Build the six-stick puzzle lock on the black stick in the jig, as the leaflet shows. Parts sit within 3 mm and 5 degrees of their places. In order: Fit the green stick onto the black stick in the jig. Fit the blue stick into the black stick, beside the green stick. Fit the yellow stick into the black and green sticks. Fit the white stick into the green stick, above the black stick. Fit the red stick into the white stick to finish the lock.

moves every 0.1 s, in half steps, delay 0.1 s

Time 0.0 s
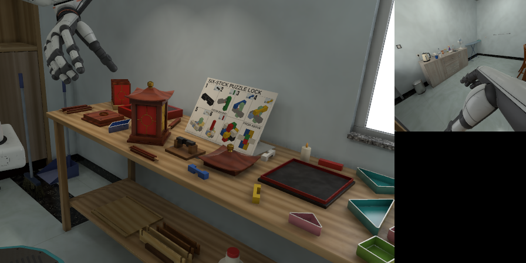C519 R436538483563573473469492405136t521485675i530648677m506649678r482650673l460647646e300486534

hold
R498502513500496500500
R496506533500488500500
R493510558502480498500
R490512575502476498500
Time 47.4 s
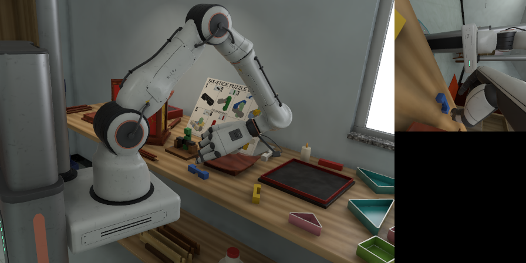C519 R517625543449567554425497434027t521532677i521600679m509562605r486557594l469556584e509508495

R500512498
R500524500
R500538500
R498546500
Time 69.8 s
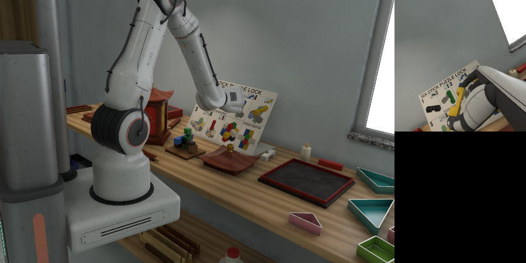C519 R529586615471539587594492534060t521512677i522622678m509564589r486561579l469559572e477491491

R433536482478468492500t502527498
R438540475478468492500
R443542470476468490500
R450544463476470490500
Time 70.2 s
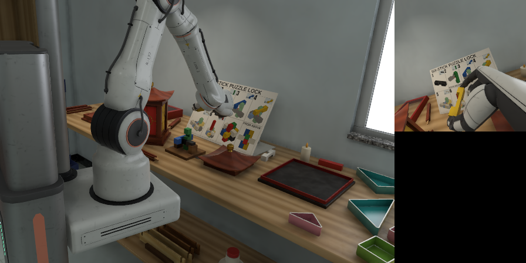C519 R514596610456555571583494556060t521512677i522622678m509564589r486561579l469559572e476490489

R453548458475472488500
R461556455475474488500
R467564457477478488500
R483570473486486492500
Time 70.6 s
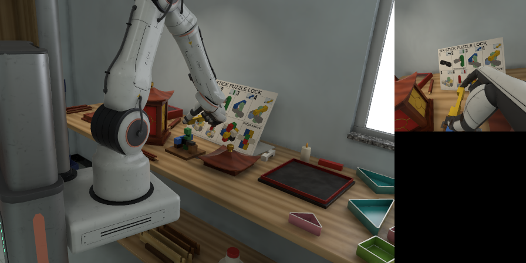C519 R505609600450570551571499570060t521512677i522622678m509564589r486561579l469559572e476490489

R494568489
R499554496
R500536498
R500516498500500500500
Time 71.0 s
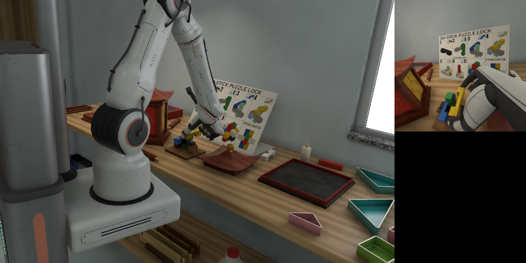C519 R504622599449571549569500572060t521512677i522622678m509564589r486561579l469559572e482494496

hold
hold
hold
hold
R488506502502502498500
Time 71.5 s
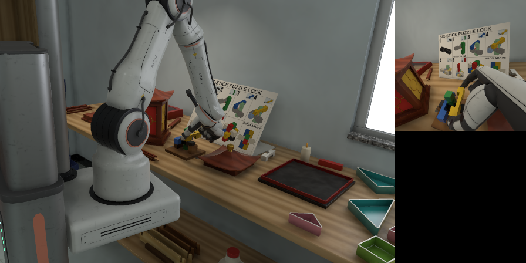C519 R504622599449571548569500572060t521512677i522622678m509564589r486561579l469559572e482494496

R477512507
R476514505502502498500
R484510503
R492510500
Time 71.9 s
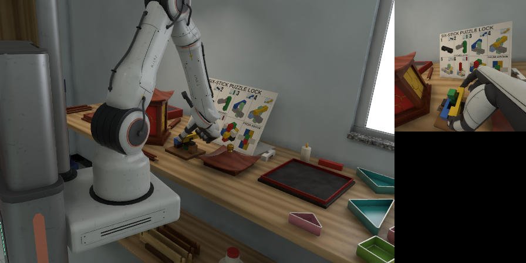C519 R501625600451572550570498572060t521512677i522622678m509564589r486561579l469559572e481495499

R496510501
R498510498
R500510498t503527498i501474498
R500508498
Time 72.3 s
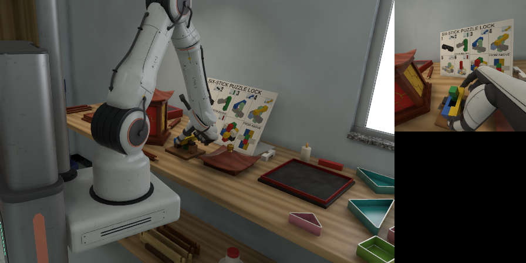C519 R500628601451572550570498572060t521512677i522622678m509564589r486561579l469559572e482496501

R500504500
R498502498
hold
hold
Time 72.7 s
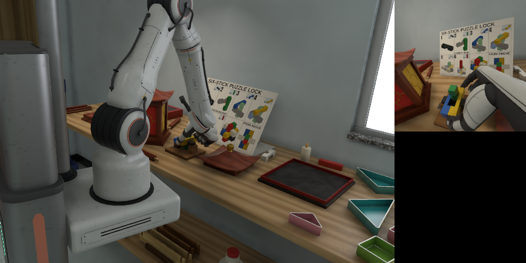C519 R500629601451572550570498571060t523511677i521622678m509564589r486561579l469559572e483497502

Rt500520499i501481499
Rt500507500i500493500
Rt500499500i500501500
Rt500499500i500501500
Rt500498500i500502500
R500496498t500498500i500502500
